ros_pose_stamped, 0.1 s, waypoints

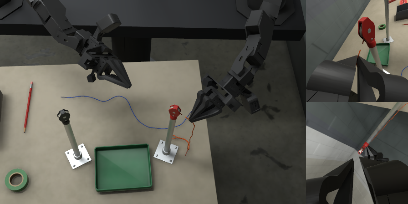R 543 0 302, 64 77 -7, -51 34 -79, 12. L 617 164 264, 59 -65 -48, -76 -24 -61, 2. Camera 1031 22 1178, -45 4 -89, 1 100 4
right_pose: {position: {x: 0.5428, y: 0.0000, z: 0.3020}, orientation: {x: -0.572, y: 0.457, z: -0.011, w: 0.681}}
right_gripper: {position: 0.0120}
left_pose: {position: {x: 0.6174, y: 0.1641, z: 0.2639}, orientation: {x: 0.598, y: -0.617, z: 0.512, w: 0.018}}
left_gripper: {position: 0.0016}

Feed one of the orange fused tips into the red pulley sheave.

right_pose: {position: {x: 0.5430, y: 0.0000, z: 0.3012}, orientation: {x: -0.570, y: 0.457, z: -0.012, w: 0.683}}
left_pose: {position: {x: 0.6167, y: 0.1640, z: 0.2637}, orientation: {x: 0.599, y: -0.616, z: 0.511, w: 0.014}}
left_gripper: {position: 0.0014}
